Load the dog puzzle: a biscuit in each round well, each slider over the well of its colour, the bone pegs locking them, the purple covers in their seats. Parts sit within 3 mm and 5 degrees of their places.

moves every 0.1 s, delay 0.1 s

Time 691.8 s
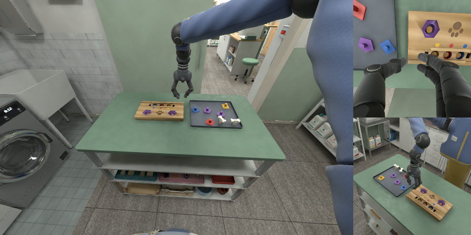C542 R513608426500600501400500508025t500475676i515523678m485524678e589488349

R547510492t500503500i500498500m500498500e536505491
R538520493t500499501i500501501m500501501
R527529494m500500501
R513529497
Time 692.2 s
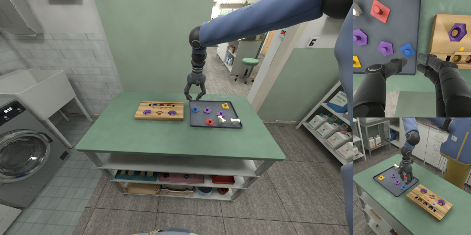C542 R531615423500600500400500508023t500477676i515522678m485523678e602492347

R504520499500501500500i500501500
R500510499
R499502498
hold
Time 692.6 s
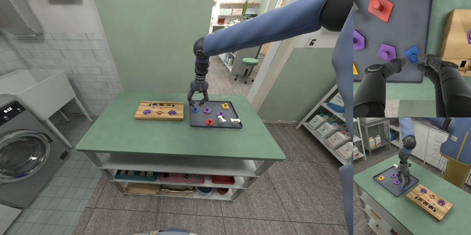C542 R533623423500600500400500509024t500476677i515523678m485523678e604495348

hold
hold
hold
hold
hold
